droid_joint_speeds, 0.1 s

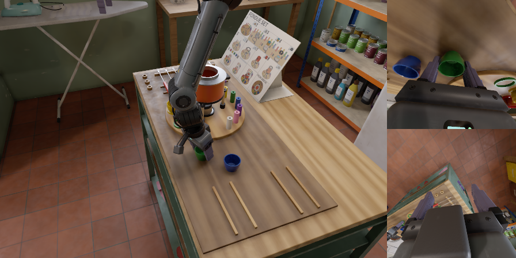R joints 25 -6 -14 79 1 -105 15, 554 -106 318, 0 0 -100, 0 -100 0, 94. L joints 1 63 -68 63 -35 8 -55, 89 527 37, -21 -21 -95, 71 -71 0, 57. Torso joints 772. Base. Camera 95 1215 735, 3 -76 -65, -100 -4 0

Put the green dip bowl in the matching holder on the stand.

[0.00, -0.01, 0.00, -0.01, 0.00, 0.01, 0.00, 0.00, -0.12, 0.35, 0.09, 0.52, 0.01, -0.10, 0.18, 0.46, 0.001, 0.000, 0.000, 0.00]
